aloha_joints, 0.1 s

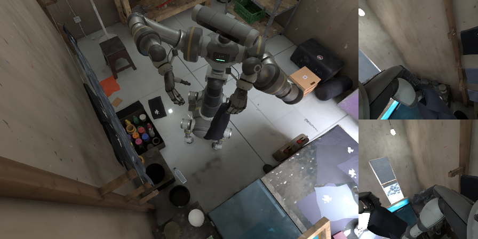R joints -23 125 50 110 128 -34 66, 490 -120 1533, 6 82 -58, 100 -5 3, 81, tips 13 -10 103, 18 89 104, 3 90 105, -11 90 102, -24 88 86. L joints 100 33 -53 107 67 -102 74, 513 70 1490, 18 -27 -95, -98 -10 -16, 0, tips 15 -34 101, 17 -45 103, 4 -37 105, -11 -38 103, -23 -40 92. Torso joints 398. Camera 953 -10 2253, -42 -13 -90, -24 97 -3
[1.737, 0.578, -0.930, 1.863, 1.168, -1.778, 1.287, 0.00, 0.015, -0.034, 0.101, 0.017, -0.045, 0.103, 0.004, -0.037, 0.105, -0.011, -0.038, 0.103, -0.023, -0.040, 0.092, -0.399, 2.173, 0.869, 1.912, 2.229, -0.597, 1.145, 1.00, 0.013, -0.010, 0.103, 0.018, 0.089, 0.104, 0.003, 0.090, 0.105, -0.011, 0.090, 0.102, -0.024, 0.088, 0.086, 0.398]

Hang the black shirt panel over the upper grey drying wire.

[1.830, 0.512, -0.979, 1.805, 1.225, -1.756, 1.357, 0.00, 0.014, -0.039, 0.099, 0.017, -0.043, 0.102, 0.004, -0.033, 0.102, -0.011, -0.038, 0.103, -0.023, -0.040, 0.092, -0.544, 2.202, 0.964, 1.857, 2.329, -0.598, 0.993, 1.00, 0.013, -0.010, 0.103, 0.018, 0.089, 0.104, 0.003, 0.090, 0.105, -0.011, 0.090, 0.102, -0.024, 0.088, 0.086, 0.397]
